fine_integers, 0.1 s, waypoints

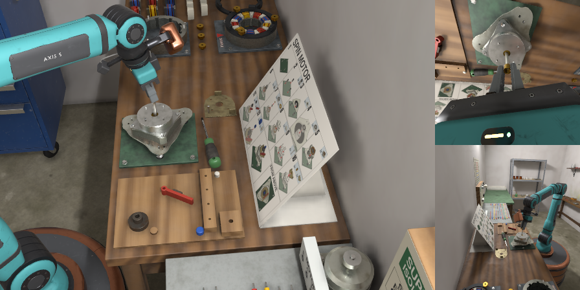R 516 117 960, 19 0 -98, 0 100 0, 15. Camera 233 -841 1801, 30 62 -73, 89 -46 -1
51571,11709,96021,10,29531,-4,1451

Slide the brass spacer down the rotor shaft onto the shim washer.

51865,11698,95863,2,30998,-30,852
